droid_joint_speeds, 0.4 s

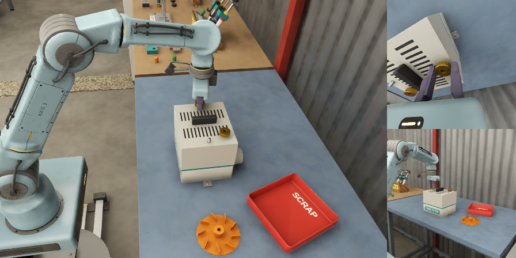R joints -12 27 4 78 -29 91 0, 582 130 165, -1 -1 -100, 19 98 -1, 28. Torso joints 393. Base. Camera 437 -581 715, 13 72 -68, 99 -15 3

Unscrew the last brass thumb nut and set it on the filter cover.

[0.27, -0.05, 0.40, 0.11, -0.15, -0.03, -1.87, 1.00, 0.000, 0.000, 0.000, 0.000]
